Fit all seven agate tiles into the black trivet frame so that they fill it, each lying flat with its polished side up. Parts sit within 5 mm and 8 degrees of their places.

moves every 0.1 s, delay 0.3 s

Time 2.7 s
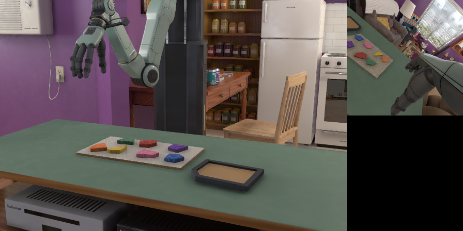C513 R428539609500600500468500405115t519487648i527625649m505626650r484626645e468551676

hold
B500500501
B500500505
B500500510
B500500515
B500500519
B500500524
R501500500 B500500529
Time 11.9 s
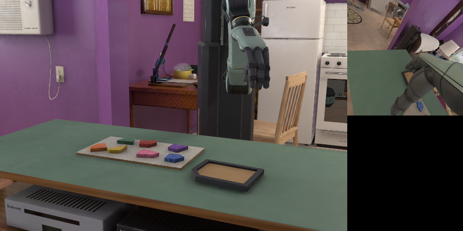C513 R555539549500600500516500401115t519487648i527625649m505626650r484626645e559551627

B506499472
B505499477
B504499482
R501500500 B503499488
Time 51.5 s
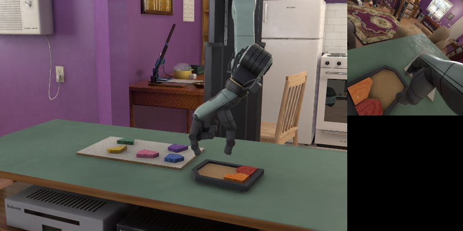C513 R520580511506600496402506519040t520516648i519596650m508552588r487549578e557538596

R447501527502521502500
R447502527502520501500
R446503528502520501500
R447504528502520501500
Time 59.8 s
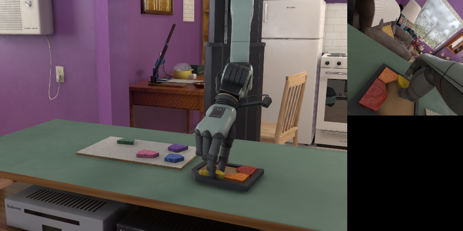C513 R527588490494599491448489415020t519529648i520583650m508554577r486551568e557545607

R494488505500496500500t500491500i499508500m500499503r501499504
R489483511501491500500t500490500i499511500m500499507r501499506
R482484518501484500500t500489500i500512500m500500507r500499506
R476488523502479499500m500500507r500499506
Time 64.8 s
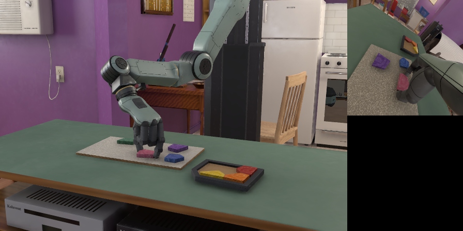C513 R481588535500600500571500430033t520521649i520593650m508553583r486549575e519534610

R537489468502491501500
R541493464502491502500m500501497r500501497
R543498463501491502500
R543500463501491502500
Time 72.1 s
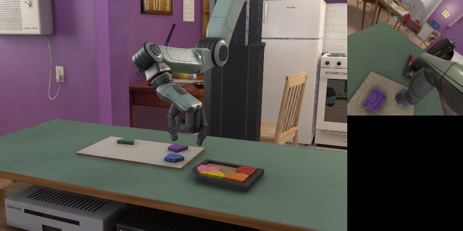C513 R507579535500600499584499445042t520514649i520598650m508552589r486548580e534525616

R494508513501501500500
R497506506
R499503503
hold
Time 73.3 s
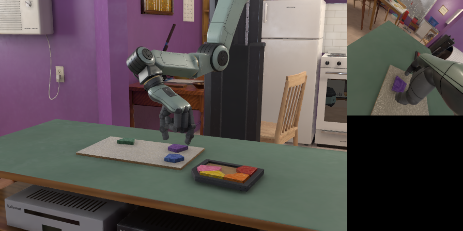C513 R501586549501600500581500441039t520516649i520596650m508552589r486548580e535528623

R500504500t500506499i500494499m500500499r500500498
Rt500500499i500499500m500501500r500500499
R500500500t500499500r500500501
Rm500500501
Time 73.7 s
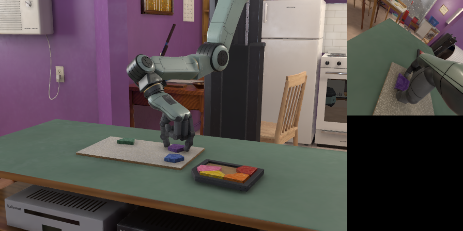C513 R501590549501600500581500441033t520520649i520592650m508552589r487548579e535528623

Rr500500501
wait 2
Rt500504500i500497500
Rt500505500i500495500
Rt500505500i500495500
Rt500504500i500495500
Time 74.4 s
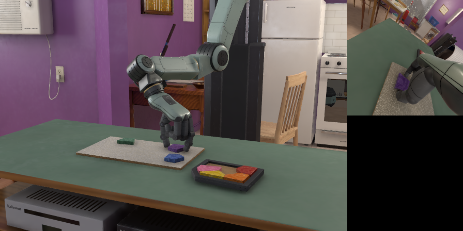C513 R501590549500600500581500441033t520520649i520592650m508552590r487548580e535528623

Rt500504500i500495500
Rt500499500i500499500
Rt500503499i500496499m500500499r500500499
Rt500508498i501492498m500500496r500500497
Rt500511498i501490498r500500496
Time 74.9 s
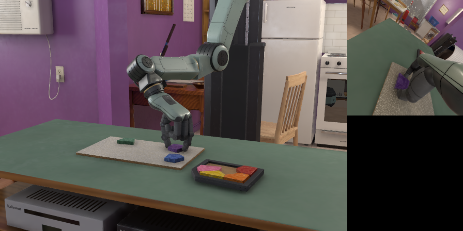C513 R501590549500600500581500441026t520524649i520586650m508552589r487548580e535528623

Rm500500496r500500496
R500497500t501511499i501490499m500500496r500500497
R500493500m500500496r500500497
R501489499499503500500m500500496r500500497
R503486496499508500500t501510498m500500496r500501497
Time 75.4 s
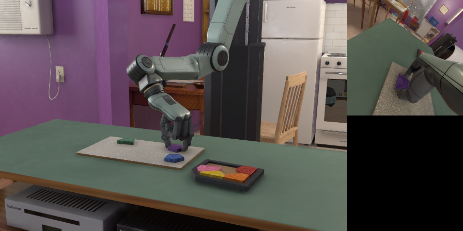C513 R501589549500600500581500441024t519526648i520585650m508552584r487548575e535528623

R505486492500516500500m500500496r500501497
R507488488500525500500
R509492487499532499500m500501498r500501497
R510494486498534499500
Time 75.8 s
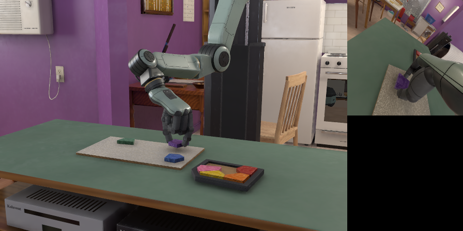C513 R503583546500600500569500427024t520526649i519586650m508553578r487549571e538530625

R510495485498534500500
R509496485499534500500m500501499r499502499
R509497485498533500500
R509498486498530501500
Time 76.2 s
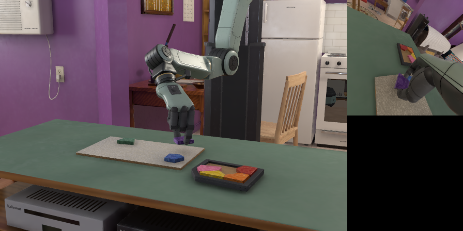C513 R506581541501600498531498405025t520526649i519586650m508553577r487550568e548534633

R509499487498528501500
R508499487499527501500
R508499487499526501500
R508500488499525501500
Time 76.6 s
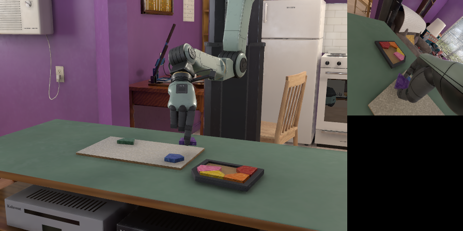C513 R511580534500600497479497402025t520526649i519586650m508554576r486552567e557536638

R508501488499525501500
R508500488499525501500
R508500487499526501500
R508500486499527501500
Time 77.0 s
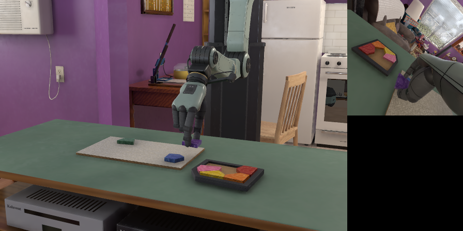C513 R514580529498600496448496415025t520526649i519586650m508554576r486552567e560537638

R508500486499527500500
R509501486500528500500
R510502484500531501500
R510502483500532501500
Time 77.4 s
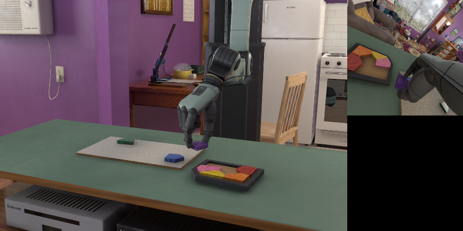C513 R517580524496600496418494442025t520526649i519586650m508554576r486552567e561535630

R510502483500532501500
R510502483501530501500
R509503485501527501500
R508503487500524500500
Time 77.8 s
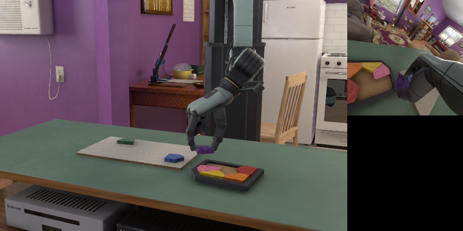C513 R521581517493600498401492486025t520526649i519586650m508554576r486552567e562529612

R507503489500521500500
R506503490501518500500
R504503492501514500500
R503502495500509500500
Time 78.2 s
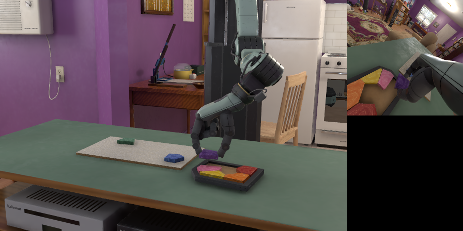C513 R525583510491600501404491527025t520526649i519586650m508554576r486552567e564518593

R502501497500504500500
R501500498
R501500499
hold
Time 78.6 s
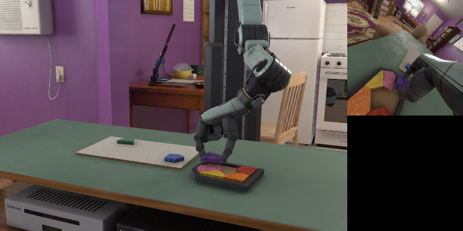C513 R526584508491600503408490538025t520526649i519586650m508554576r486552567e564510583

hold
hold
R500500500
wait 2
R500503500
R500507501499501500500
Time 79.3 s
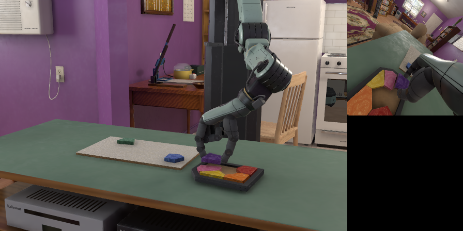C513 R526584508491600503408491538025t520526649i519586650m508554576r486552567e564510582

R500508501
R500506500
R500504500500499500500
R500502499
hold
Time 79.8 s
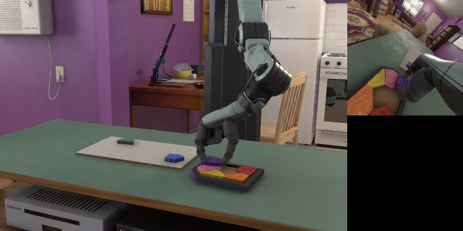C513 R526587508491600502408491539025t520526649i519586650m508554576r486552567e564509582

hold
hold
R500500501t500505499i501494499
Rt500501500i500499500
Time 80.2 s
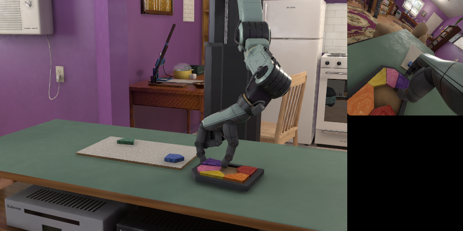C513 R526588508491600502408491538025t520526649i519586650m508554576r486552567e564509582

R500500500t500499500i500501500
R500499500
R500496500t500499500i500501500
R499491501i500502500
R495484504500503500500t500495500i500506500m500499503r500499502
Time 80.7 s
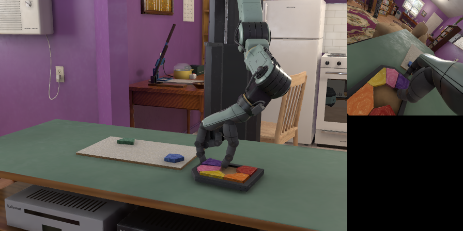C513 R527588508491600502408491538027t519524649i519587650m508554576r486552567e564509582

R488480509500507499500t500492500i500508500m500498508r501497507
R475482518500514497500i500507500m500498509r501497508
R463488526499521496500m500500508r500498508
R458496529498524496500m500500505r500499505
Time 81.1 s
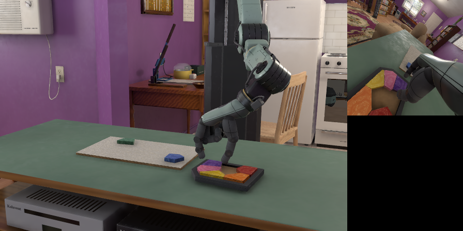C513 R524581510492600502410492542034t519520649i519592650m508553580r486550570e563511584

R460503529498522497500m500500504r500500503
R468507524499517498500r500500502
R477509517500512498500
R487507510500507499500
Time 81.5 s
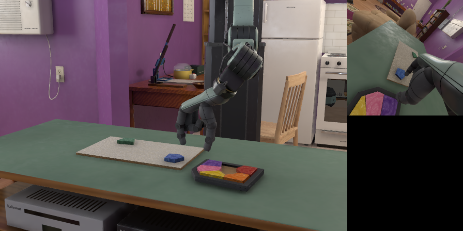C513 R510579520498600501425498567039t519516649i519596650m508552588r486548578e552512587

R493505505500503500500
R497503502
R499501501
hold
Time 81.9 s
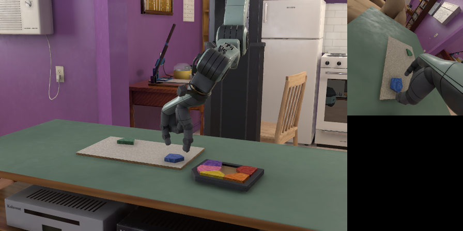C513 R501582527500600500437500578039t519516649i519596650m508552589r486548580e547512587

hold
hold
R500507500500501500500
R500513500
R500514500
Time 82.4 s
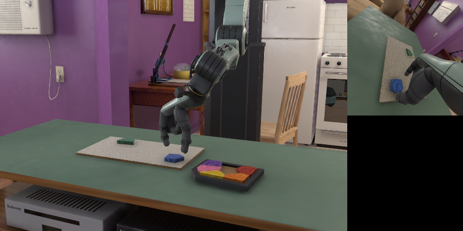C513 R500582527500600500437500578039t519516649i519596650m508552589r486548580e547512587

R500513500
R500509500
R500504500
hold
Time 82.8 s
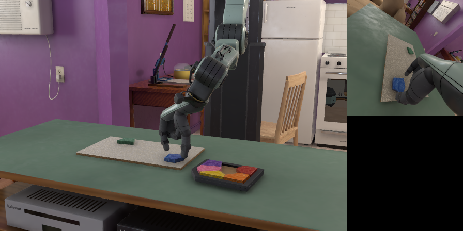C513 R500588527500600500438500578039t519516649i519596650m508552589r486548580e546510585

hold
hold
Rt500504500i500496500
Rt500505500i500495500
Rt500505500i500494500
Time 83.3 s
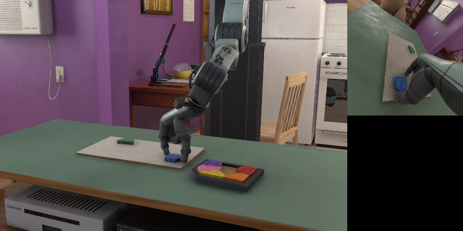C513 R500589527500600500438500578039t519516649i519596650m508552589r486548580e546510585

Rt500504500i500494500
Rt500504500i500494500
Rt500499500i500497499
Rt501504500i501494499m500500499r500500499
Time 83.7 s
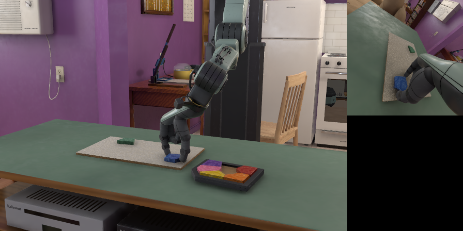C513 R500589527500600500438500578031t519521649i519589651m508552589r486548580e546510585

Rt500509499i501491499m500500496r500500496
Rt501512498i502490498
Ri501490498m500500496r500500496
R500498500t501512498i501488498m500500496r500500497
R500493500m500500496r500500497
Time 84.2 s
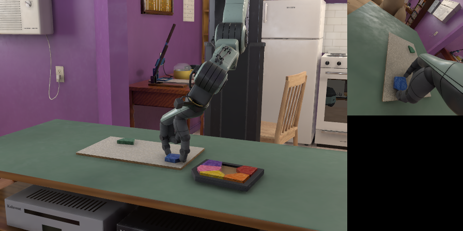C513 R500589527500600500438500578029t519522649i520588650m508552586r486548576e546510585

R502488499500497500500m500500496r500501497
R504485497500492500500
R508486493500485501500m500500496r500501497
R511488488501477501500
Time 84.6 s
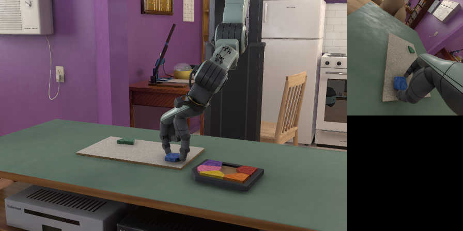C513 R500587527500600500436500577029t520522649i519588650m508552581r486549572e547511587

R514491485501470501500m500501497r500501497
R516493484501467502500
R517495484500466502500
R517496484500466502500m500501499r500501499
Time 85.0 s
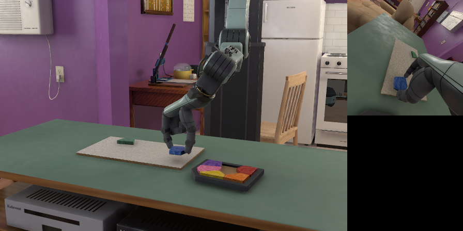C513 R505581522499600501415499552029t520522649i519588650m508553577r486550569e553517593

R517498484500467502500
R517499483499466501500
R517500482499466501500
R517500483499466501500
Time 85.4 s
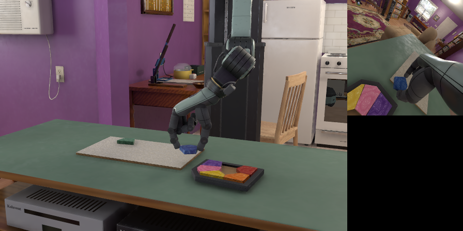C513 R511579516496600501401496510030t520522649i519588650m508554576r486551568e558524603

R517501483498466501500
R517501483498466501500
R517502482498466501500
R517503482498466500500
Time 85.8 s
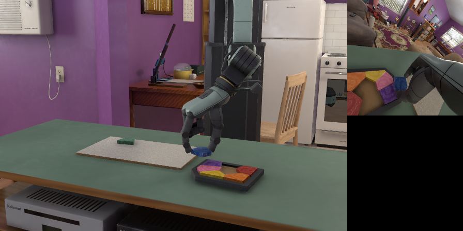C513 R520579507494600498412494453030t520522649i519588650m508554575r486551567e560529611

R516504483498468499500
R515505484497470499500
R513505486497474499500
R510505489498480499500
